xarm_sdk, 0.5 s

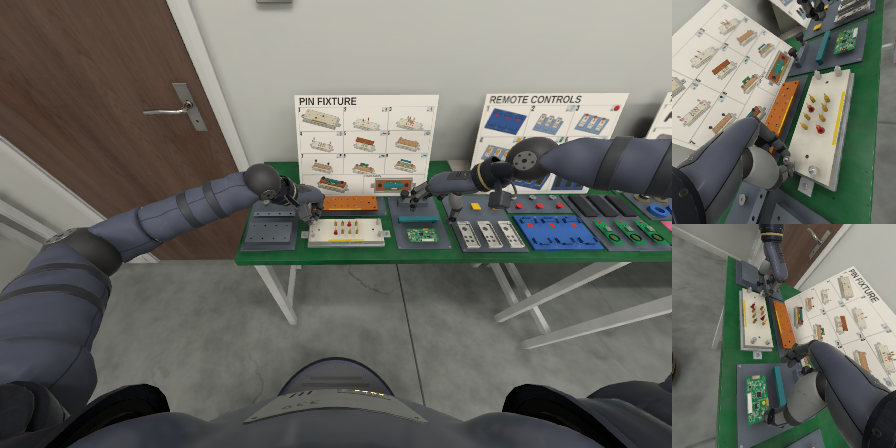R 498 -243 916, 0 0 -100, 56 83 0, 74, tips 15 2 125, 23 91 125, 7 91 125, -10 40 66, -22 39 59. L 533 65 849, 0 0 -100, -72 69 0, 1, tips 15 -34 124, 16 -56 125, 7 -45 63, -10 -43 56, -22 -42 51. Base. Head 0 52. Camera 125 0 1347, 62 0 -79, 0 -100 0
right.set_servo_cartesian([497.9, -242.6, 916.2, 179.9, 0.0, 145.7])
right.set_gripper_position(656)
right.move_thumb(15.2, 2.0, 124.7)
right.move_index(23.4, 91.1, 125.5)
right.move_middle(6.7, 91.1, 125.3)
right.move_ring(-9.7, 40.2, 65.8)
right.move_little(-21.5, 39.4, 59.4)
left.set_servo_cartesian([532.7, 64.7, 849.0, 179.9, 0.1, -134.0])
left.set_gripper_position(12)
left.move_thumb(15.1, -34.4, 123.8)
left.move_index(16.0, -56.4, 125.3)
left.move_middle(6.9, -45.2, 62.9)
left.move_ring(-10.2, -42.9, 56.0)
left.move_little(-21.6, -41.5, 51.2)
base.move(0.0, 0.0, 0.0)
head.move(0.0, 52.0)

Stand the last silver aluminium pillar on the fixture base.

right.set_gripper_position(655)
right.move_thumb(15.3, 1.6, 124.2)
right.move_index(22.9, 91.3, 125.4)
right.move_middle(6.8, 90.9, 125.3)
right.move_ring(-9.7, 40.2, 65.7)
right.move_little(-21.4, 39.4, 59.3)
left.set_servo_cartesian([532.7, 64.4, 844.6, 179.8, 0.1, -134.0])
left.set_gripper_position(0)
left.move_thumb(16.0, -43.0, 121.3)
left.move_index(17.9, -47.2, 121.8)
left.move_middle(6.8, -45.2, 62.7)
left.move_ring(-10.3, -43.2, 55.8)
left.move_little(-21.2, -41.5, 51.2)
head.move(-0.1, 52.0)
